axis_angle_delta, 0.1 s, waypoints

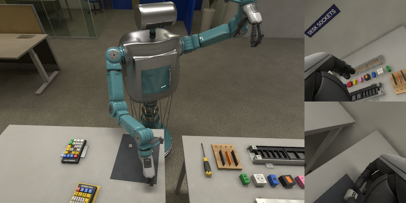R 628 -226 9, 0 0 -100, 97 -24 0, 10, tips 18 29 106, 18 65 108, 7 43 74. L 396 319 530, 0 0 -100, -100 0 0, 96, tips 15 12 123, 21 -106 124, 4 -106 125. Base. Camera 939 -332 819, -69 26 -68, 35 94 0

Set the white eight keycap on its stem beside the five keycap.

right position: 0.0 0.0 -0.3; gripper: 0.3; thumb: 0.0 0.5 0.0; index: 0.1 -0.5 0.0; middle: 0.0 0.0 0.0
left position: 0.0 0.0 -0.1; rotation: 0.55 -0.78 -0.30 0.1
base: 0.0 0.0 0.0
